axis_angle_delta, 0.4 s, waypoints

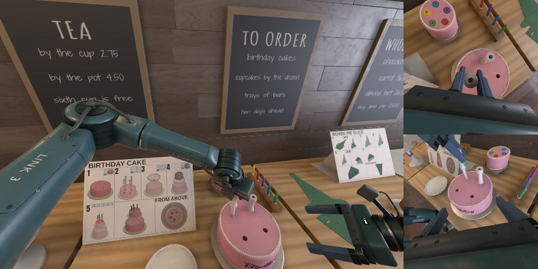R 406 -232 201, 31 75 -58, 92 -38 -1, 110. L 484 -35 200, 43 -21 -88, -45 -89 -1, 25. Base. Camera 120 17 576, 90 17 -40, 19 -98 0

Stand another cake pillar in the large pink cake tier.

right position: 0.0 0.0 0.0
left position: 0.0 0.0 -4.4; gripper: 0.0
base: -0.1 0.0 0.0
